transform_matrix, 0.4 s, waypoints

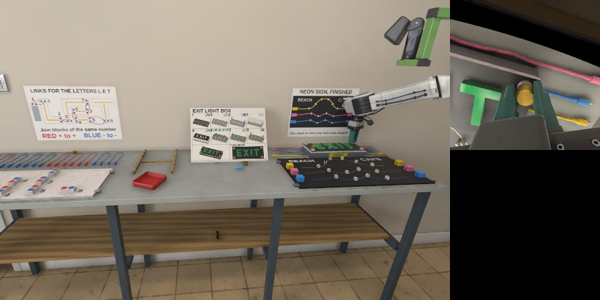R 870 41 70, 0 0 -100, 46 -89 0, 24. Base. Camera -458 991 537, 93 -11 -36, -11 -99 2
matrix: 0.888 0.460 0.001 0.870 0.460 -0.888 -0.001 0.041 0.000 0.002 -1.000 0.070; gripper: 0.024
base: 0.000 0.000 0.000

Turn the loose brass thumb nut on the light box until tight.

matrix: 0.906 -0.422 0.000 0.869 -0.422 -0.906 -0.002 0.041 0.001 0.002 -1.000 0.071; gripper: 0.019
base: 0.000 -0.001 0.000
